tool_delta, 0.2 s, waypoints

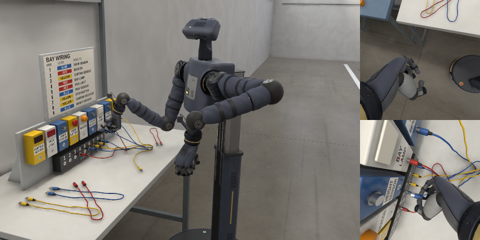R -421 655 1914, -65 60 -46, 20 72 66, 2, tips 18 34 106, 19 58 108, 7 45 62, -10 43 56, -22 42 51. L 54 594 1281, 39 84 37, 75 -53 40, 11, tips 17 -29 107, 18 -65 107, 7 -44 74, -10 -41 66, -21 -39 59. Base. Camera 803, 1 29 96, 100 -2 0

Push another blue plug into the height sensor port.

R517506509501501501498t501508496i502490495m500500500r500500500l501499500 L500500500500500500499t499499499i500499499m500500500r500500500l500500500 B500500500
